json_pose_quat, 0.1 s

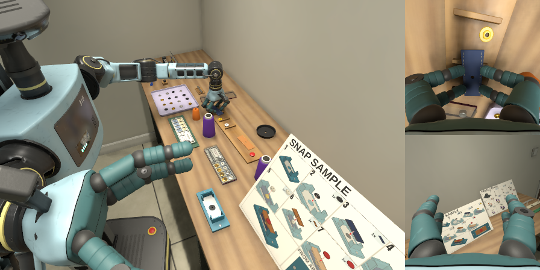R 408 -392 491, 100 -3 -7, -4 -97 -22, 112, tips 19 -66 131, 19 66 131, -19 66 131, -19 -66 131. L 528 444 10, 0 0 -100, -88 -47 0, 20, tips 19 18 109, 19 -18 109, -19 -18 109, -19 18 109. Base. Camera 433 -515 703, 2 75 -66, 100 -6 -4
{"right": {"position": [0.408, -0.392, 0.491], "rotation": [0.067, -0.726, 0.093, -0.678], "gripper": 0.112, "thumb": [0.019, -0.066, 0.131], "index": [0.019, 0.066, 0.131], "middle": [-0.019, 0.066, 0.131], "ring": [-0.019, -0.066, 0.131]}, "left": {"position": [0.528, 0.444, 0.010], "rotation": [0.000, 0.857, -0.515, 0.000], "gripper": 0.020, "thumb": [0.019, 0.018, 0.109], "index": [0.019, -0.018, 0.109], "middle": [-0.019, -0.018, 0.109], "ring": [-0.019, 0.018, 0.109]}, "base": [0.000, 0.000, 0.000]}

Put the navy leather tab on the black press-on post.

{"right": {"position": [0.408, -0.392, 0.492]}, "left": {"position": [0.528, 0.443, 0.018], "gripper": 0.005, "thumb": [0.019, 0.014, 0.106], "index": [0.019, -0.012, 0.105], "middle": [-0.019, -0.012, 0.105], "ring": [-0.019, 0.011, 0.105]}}
